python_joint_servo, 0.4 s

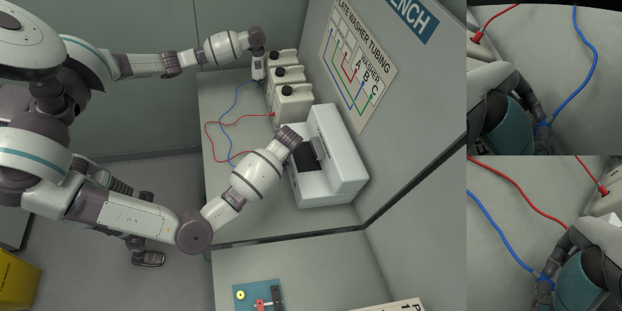R joints 75 9 -52 73 57 -84 -60, 794 85 897, 28 -24 -93, -17 94 -29, 0, tips 28 43 134, 27 71 135, 9 56 78. L joints 54 47 -9 71 60 -95 -98, 721 635 900, 20 41 -89, -7 91 40, 1, tips 26 -43 134, 27 -71 135, 9 -56 79. Torso joints 502. Base. Camera 593 -540 1894, -1 56 -83, 100 1 -1
right.servo_j([1.307, 0.158, -0.902, 1.274, 0.986, -1.463, -1.046])
right.gripper.move(0.000)
right.move_thumb(0.028, 0.043, 0.134)
right.move_index(0.027, 0.071, 0.135)
right.move_middle(0.009, 0.056, 0.078)
left.servo_j([0.949, 0.824, -0.153, 1.234, 1.039, -1.656, -1.716])
left.gripper.move(0.001)
left.move_thumb(0.026, -0.043, 0.134)
left.move_index(0.027, -0.071, 0.135)
left.move_middle(0.009, -0.056, 0.079)
torso.move(0.502)
base.move(0.000, 0.000, 0.000)

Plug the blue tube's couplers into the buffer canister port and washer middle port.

right.servo_j([1.320, 0.146, -0.900, 1.236, 0.990, -1.456, -1.065])
right.move_thumb(0.027, 0.059, 0.125)
right.move_index(0.030, 0.056, 0.127)
right.move_middle(0.009, 0.056, 0.079)
left.servo_j([0.954, 0.822, -0.157, 1.227, 1.037, -1.656, -1.720])
left.gripper.move(0.000)
left.move_thumb(0.027, -0.059, 0.126)
left.move_index(0.030, -0.056, 0.126)
